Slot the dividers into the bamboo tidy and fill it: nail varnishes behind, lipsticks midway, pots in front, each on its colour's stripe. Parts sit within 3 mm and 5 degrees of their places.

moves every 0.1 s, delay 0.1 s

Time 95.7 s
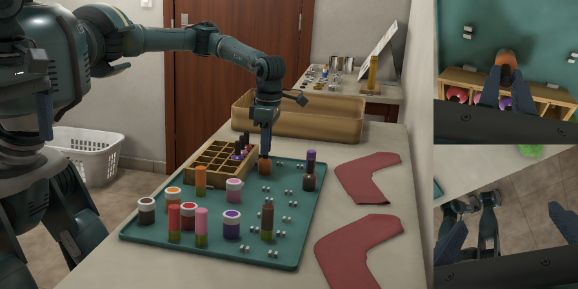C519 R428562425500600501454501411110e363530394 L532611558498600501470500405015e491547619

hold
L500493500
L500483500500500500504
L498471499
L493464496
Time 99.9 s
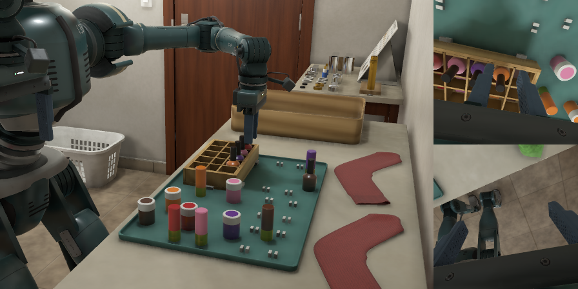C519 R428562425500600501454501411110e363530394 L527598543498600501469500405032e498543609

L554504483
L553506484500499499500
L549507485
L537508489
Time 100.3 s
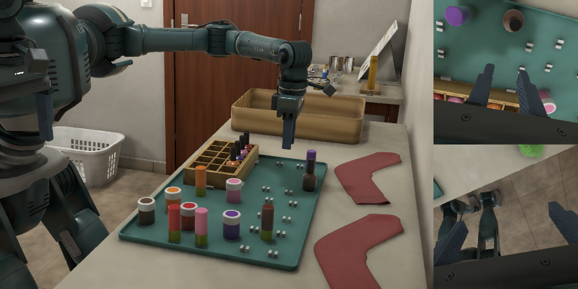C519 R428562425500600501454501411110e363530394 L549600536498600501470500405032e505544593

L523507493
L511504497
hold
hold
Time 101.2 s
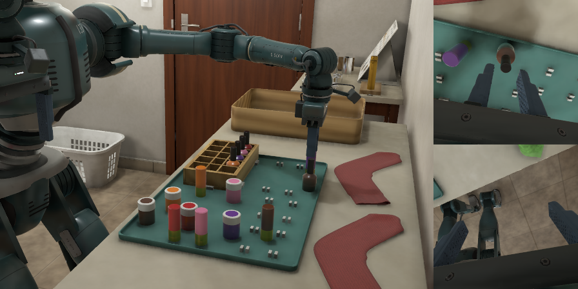C519 R428562425500600501454501411110e363530394 L558604533499600501470501405032e507547587

L500519500500500500477
L500514500
L500508500
hold
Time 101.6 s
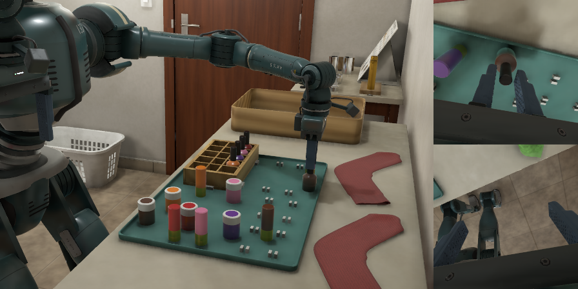C519 R428562425500600501454501411110e363530394 L557611533499600501470501405017e506549587

hold
hold
L501494500
L501487500500500500504
L500479500
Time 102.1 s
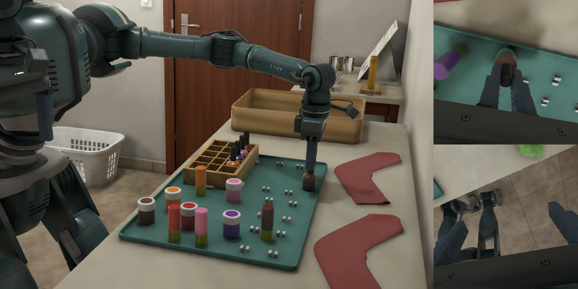C519 R428562425500600501454501411110e363530394 L558610533499600501470501405015e506548587

L497476500
L487479501
L475485502
L462490503
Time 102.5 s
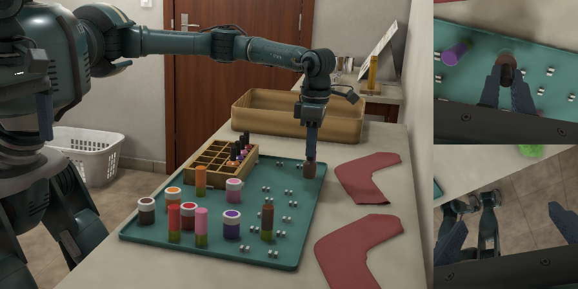C519 R428562425500600501454501411110e363530394 L556602533499600501470501405015e506545589

L454491503e491494529
L450493504
L449494504500501501500
L449496504
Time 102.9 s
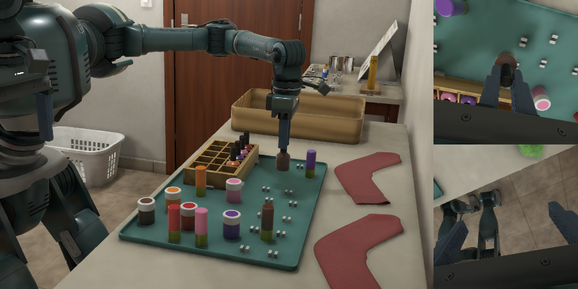C519 R428562425500600501454501411110e363531394 L535598535500600501469501405015e502543603

L449497504
L451499504
L456501503
L468505502
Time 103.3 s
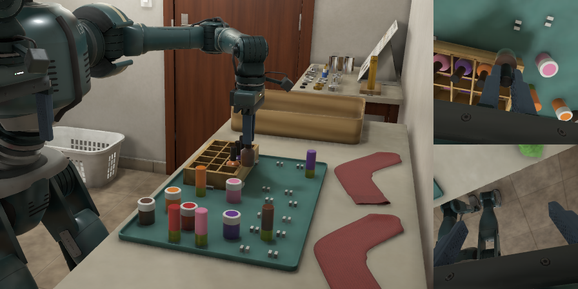C519 R428562425500600501454501411110e363530394 L515596537499600501469501405015e498543610

L481506501
L492504500
hold
hold
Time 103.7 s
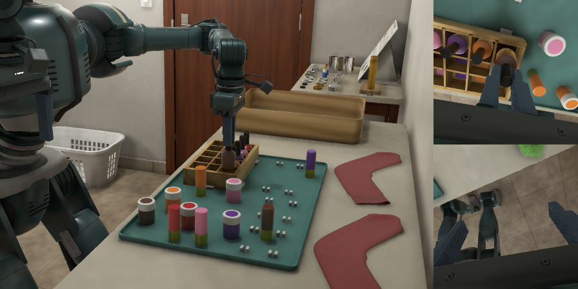C519 R428562425500600501454501411110e363530394 L508598537499600501469501405015e497544611

L500500500
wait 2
L500510500
L500520500
L500525500
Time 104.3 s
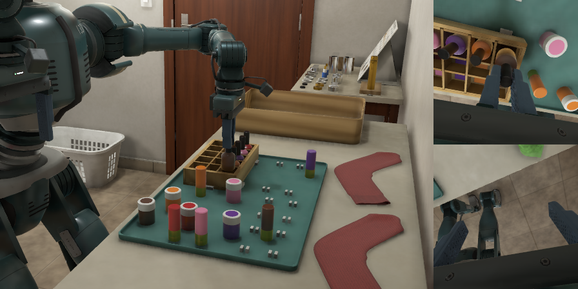C519 R428562425500600501454501411110e363530394 L508601538498600501469501405015e497545611

L500523500e500503500
L500516499e500503500
L500507499e500501501
L500502500
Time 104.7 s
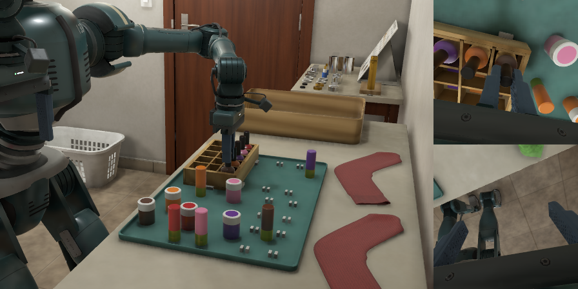C519 R428562425500600501454501411110e363530394 L508609537499600501469501405015e497547611

hold
hold
hold
L500501500500500500510
L500501500500500500508
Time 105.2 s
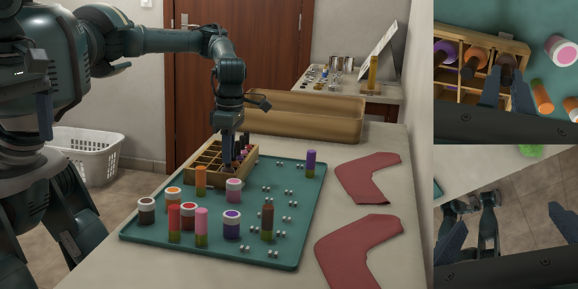C519 R428562425500600501454501411110e363531394 L508609537499600501469501405015e497547611

hold
hold
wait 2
L500492500
L500484500
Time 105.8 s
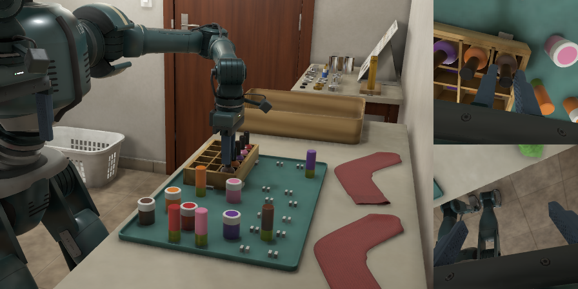C519 R428562425500600501454501411110e363531394 L508609537499600501469501405023e497547611

L500477499
L498475495500500500517
L492478481
L486484466
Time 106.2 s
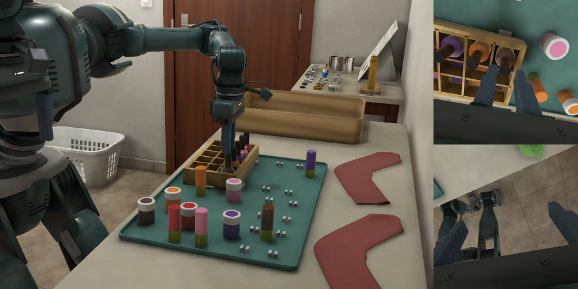C519 R428562425500600501454501411110e363531394 L507600536499600501469501405033e499544608

L481491455
L479497451
L478500448e516497447
Re501503499 L478502448e512498445
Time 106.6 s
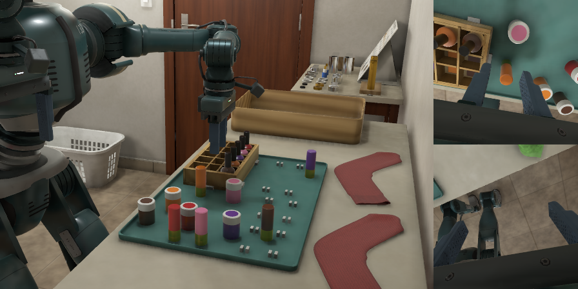C519 R428562425500600501454501411110e363531394 L499596517499600502469501405040e506544588

L478503448
L478505448
L478507448499499500500
L478507449
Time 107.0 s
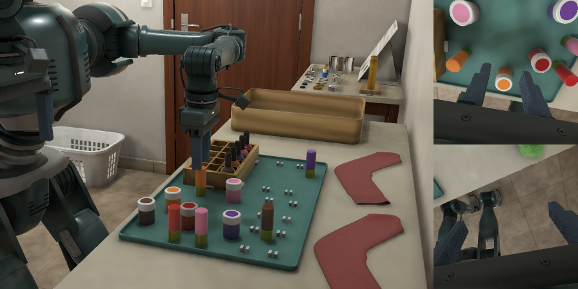C519 R428562425500600501454501411110e363531394 L491598498499600502469502405040e508544571

L479509451
L481511455
L486511467
L492510480
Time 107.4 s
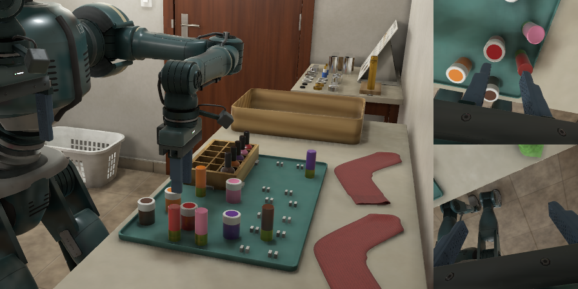C519 R428562425500600501454501411110e363531394 L482602476499600502469501405040e504547546

L497506491
hold
hold
hold
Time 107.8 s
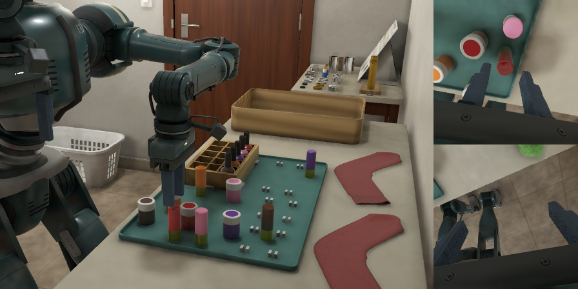C519 R428562425500600501454501411110e363531394 L480604472500600501470501405040e503548544

hold
L501505501
L501511501
L501518501
L500521500500500500477
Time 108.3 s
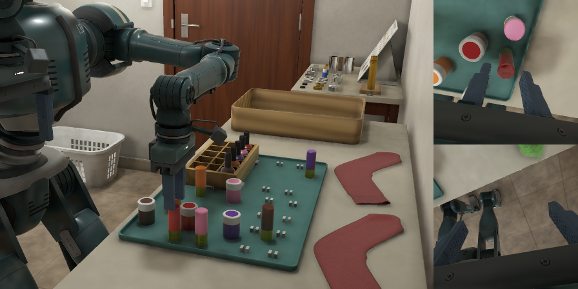C519 R428562425500600501454501411110e363531394 L481608473499600501470501405040e503550544

L500516500
L500508500
hold
L500502500
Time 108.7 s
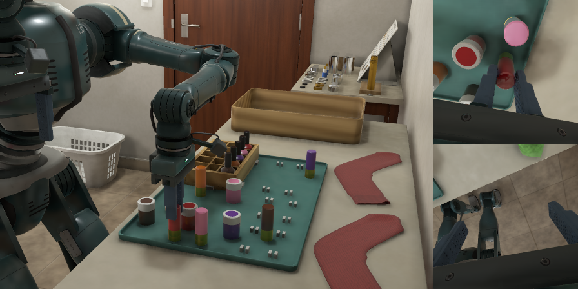C519 R428562425500600501454501411110e363531394 L481612473499600501469501405024e503552544

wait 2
L500495500
L500486500
L500473500
L500466501
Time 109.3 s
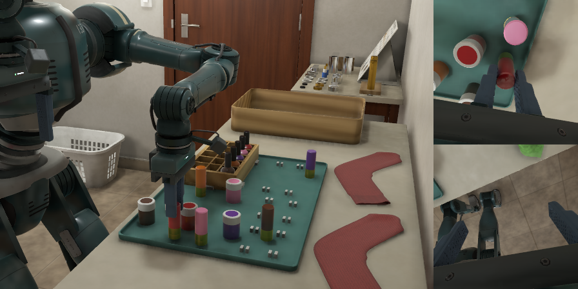C519 R428562425500600501454501411110e363531394 L481608472499600501469501405023e503549544

L502469506
L504477514
L508484528
L512487541
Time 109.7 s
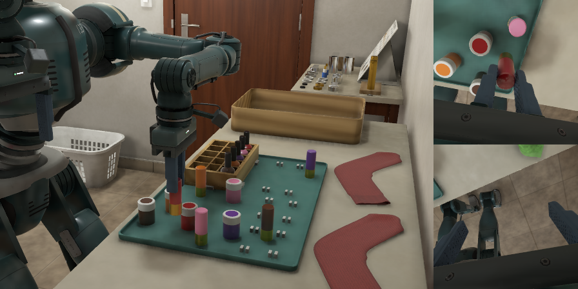C519 R428562425500600501454501411110e363531394 L481598475500600501469501405023e504545546

L514489549
L515491551
L515494551
L515495551
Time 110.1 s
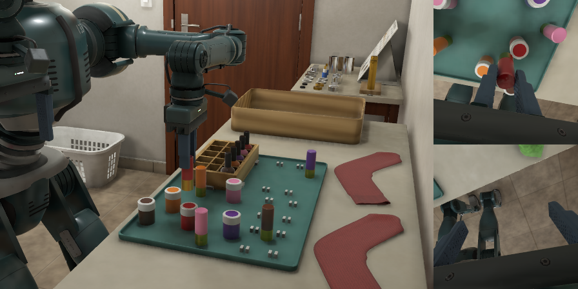C519 R428562425500600501454501411110e363531394 L487593494500600500470500405023e508543566

L514496552
L515497552e491496555
L515498551e487496555
Re499497501 L515498551
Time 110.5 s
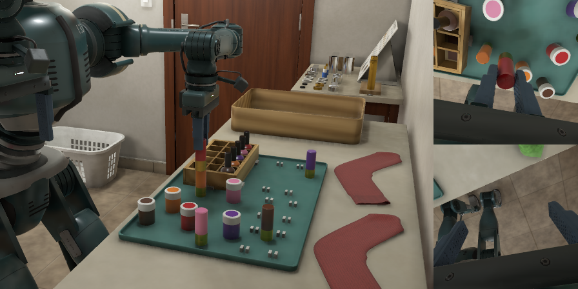C519 R428562425500600501454501411110e363531394 L493591515499600501470500405023e506542589

L515499551
L515499552
L515501552
L515502552
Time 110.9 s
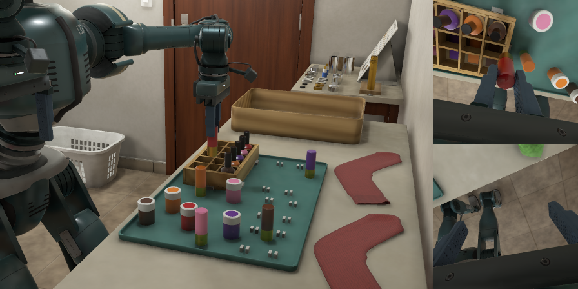C519 R428562425500600501454501411110e363531394 L500591539499600500470500405023e494542617

L515502551
L515503551
L515505551
L515507551501501500500
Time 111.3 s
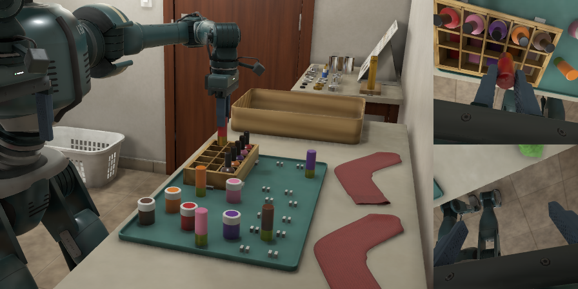C519 R428562425500600501454501411110e363531394 L505591558498600500469500405023e483542629

L514510548
L512514542
L508515529
L505513516
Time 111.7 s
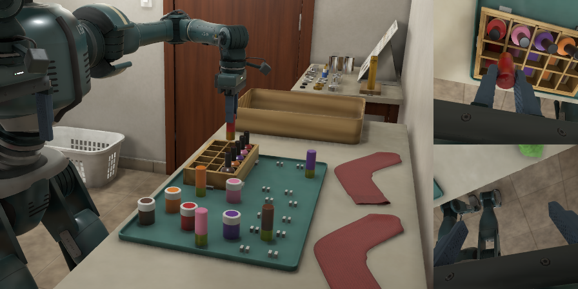C519 R428562425500600501454501411110e363531394 L511597579498600501469500405023e467541640

L502507506
L501503501
hold
hold
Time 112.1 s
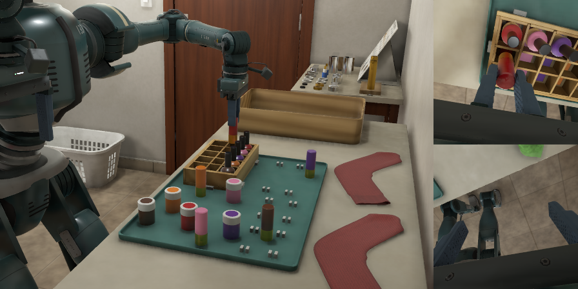C519 R428562425500600501454501411110e363531394 L512599582498600501469500405023e466541640

hold
L500502499
L500506499
L500512499
L500518500
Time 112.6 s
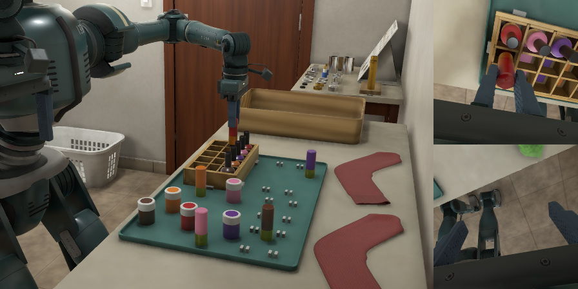C519 R428562425500600501454501411110e363531394 L512600582498600501469500405023e467541640

L500521500
L500520500
L500513500
L500507500500500499500
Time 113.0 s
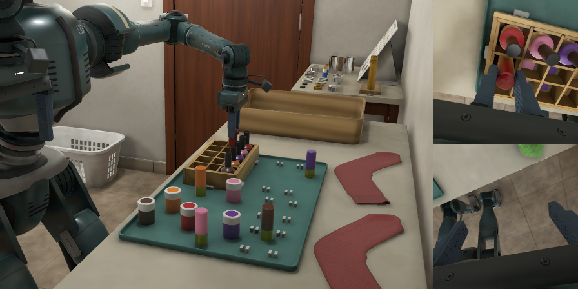C519 R428562425500600501454501411110e363531394 L512609582498600501469500405023e468542640

hold
hold
L500501500500500500510
L500501500500500501508
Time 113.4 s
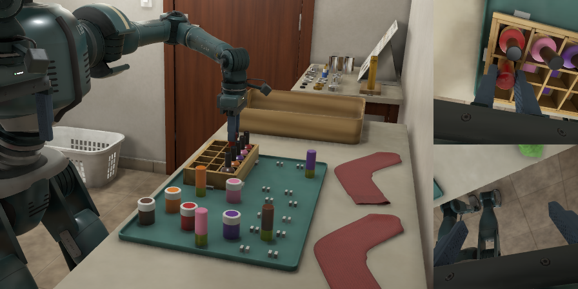C519 R428562425500600501454501411110e363531394 L512610582499600501469500405023e467542640

L500500500
L500499500500500500500
hold
hold
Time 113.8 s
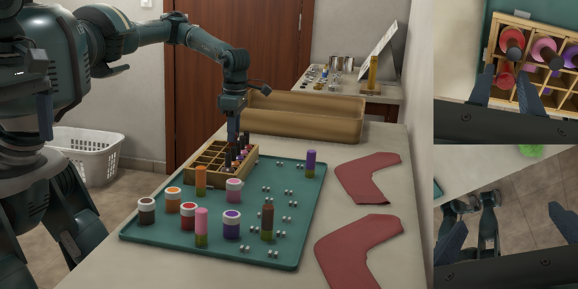C519 R428562425500600501454501411110e363531394 L512610582499600501469500405031e468542640

hold
L500493500
L500486500
L500479498
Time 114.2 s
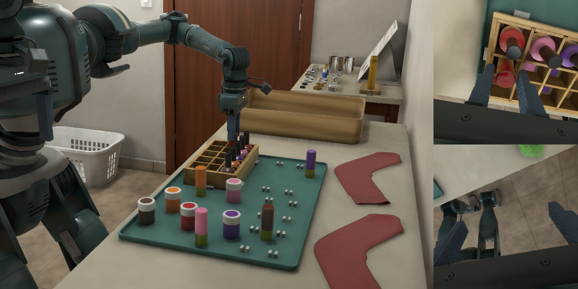C519 R428562425500600501454501411110e363531394 L512608582499600501469500405031e467542640

L499477494500500500509
L497481480
L494487466
L493492454
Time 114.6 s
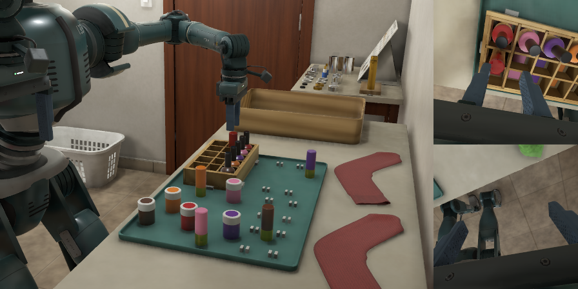C519 R428562425500600501454501411110e363531394 L511600576499600501469500405040e469541639

Re499500500 L491495448e537502473
L491498446
L491499446
L491500446
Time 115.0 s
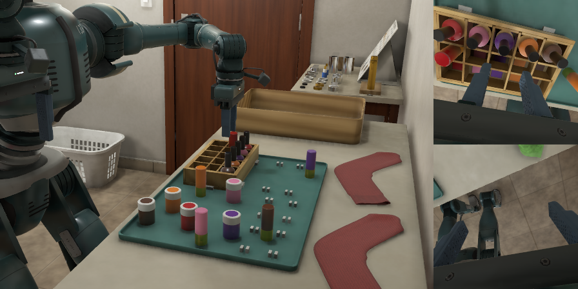C519 R428562425500600501454501411110e363530394 L508598555499600502469501405040e484543628

L491500446
L491501446
L491502446e527501451
L491502446
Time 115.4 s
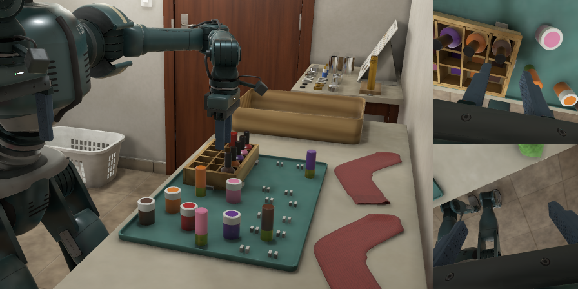C519 R428562425500600501454501411110e363530394 L504598533499600502469501405040e498545609

L491502446499499500500
L491503447
L492503447
L492504446
